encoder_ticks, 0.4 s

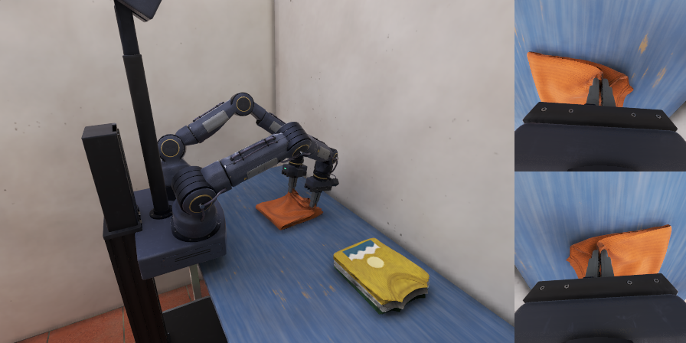R joints -4 73 14 55 -31 73 -68, 576 -65 62, -22 3 -98, -97 -9 21, 3. L joints -11 67 -8 64 -7 63 -71, 560 96 60, -21 -7 -98, 97 9 -21, 4. Torso joints 573. Base. Camera -65 -992 731, 35 84 -42, 92 -40 -4
1997,2878,2212,2671,1701,2874,1277,3,1919,2813,1956,2774,1965,2768,1243,4,573,0,0,2048

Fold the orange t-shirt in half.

1999,2928,2208,2609,1698,2878,1258,0,1934,2859,1958,2721,1963,2770,1236,3,573,0,0,2048
